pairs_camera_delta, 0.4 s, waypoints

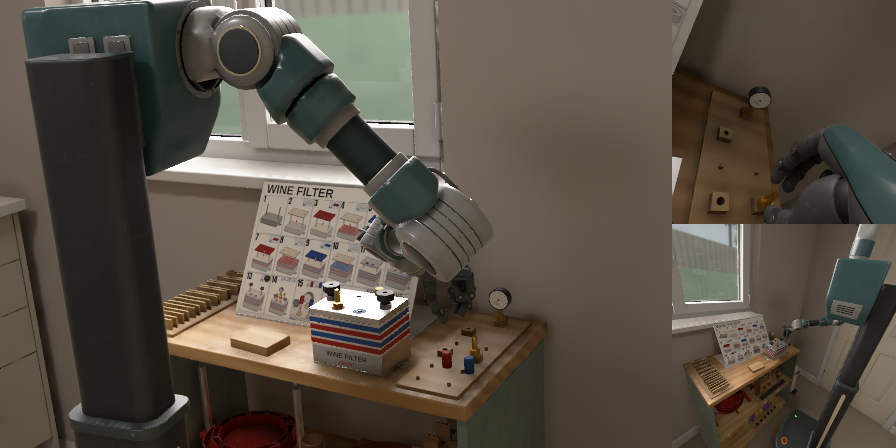R 206 157 1566, 22 91 35, 82 -37 44, 19, tips 15 30 125, 23 64 126, 7 64 126, -10 40 65, -21 40 59. Base. Camera 701, -7 -96 -27

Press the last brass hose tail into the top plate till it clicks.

position x=+41 y=+37 z=+8 rotation rx=+0.2 ry=-0.1 rz=+0.0 grip=+1 thumb thumb_x=+0 thumb_y=-1 thumb_z=-1 index index_x=+0 index_y=-1 index_z=-1 middle middle_x=+0 middle_y=+0 middle_z=+0 ring ring_x=+0 ring_y=+0 ring_z=+0 little little_x=+0 little_y=-1 little_z=+0 | base forward=+0 left=+0 turn_left=+0.0
